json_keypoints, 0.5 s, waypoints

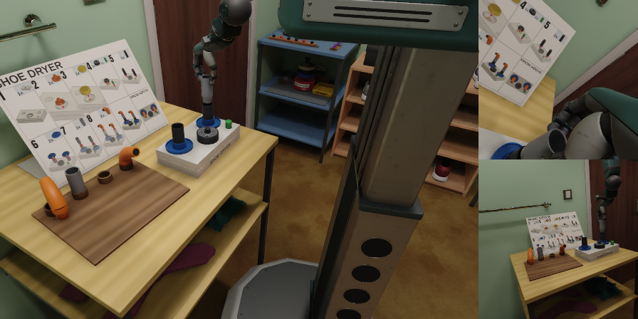R 378 -236 202, 0 -1 -100, 79 -62 0, 25, tips 13 25 124, 24 65 125, 7 67 126. Base. Camera 104 637 577, 15 -79 -59, -98 -20 2
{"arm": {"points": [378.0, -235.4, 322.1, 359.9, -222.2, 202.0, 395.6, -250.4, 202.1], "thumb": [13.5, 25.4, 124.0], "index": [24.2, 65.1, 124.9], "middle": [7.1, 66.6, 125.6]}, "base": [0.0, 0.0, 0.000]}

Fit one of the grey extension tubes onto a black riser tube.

{"arm": {"points": [378.4, -234.6, 306.1, 366.0, -226.6, 186.1, 390.2, -245.4, 186.2], "thumb": [17.5, 47.4, 117.0], "index": [22.6, 55.6, 122.0], "middle": [6.4, 54.9, 121.1]}}
